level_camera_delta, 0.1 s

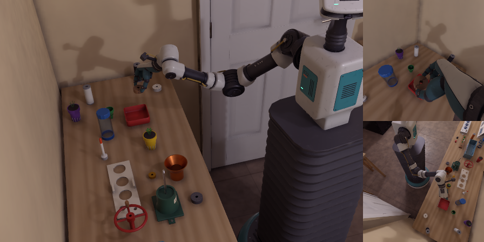R -236 1043 1484, -38 89 -26, -55 0 83, 26, tips 15 18 124, 15 74 126, 6 45 63, -10 42 56, -22 42 51. Base. Camera 2097, -3 64 77, 100 5 0

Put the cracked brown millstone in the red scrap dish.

R479545529500506501485t501512498i502488498m500500500r500500500l501499501 B500500500
